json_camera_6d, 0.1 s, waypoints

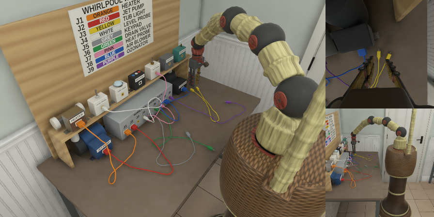R 213 -174 1553, 1 78 63, 76 -42 50, 37. Base. Camera 1777, -1 -77 -64
{"arm": {"position": [0.213, -0.174, 1.553], "rotation": [-0.654, -0.471, 0.592, 0.757, -0.417, 0.504], "gripper": 0.037}, "base": [0.000, 0.000, 0.000]}

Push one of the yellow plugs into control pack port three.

{"arm": {"position": [0.210, -0.167, 1.566], "rotation": [-0.654, -0.479, 0.586, 0.757, -0.421, 0.500], "gripper": 0.037}, "base": [0.000, 0.000, 0.000]}
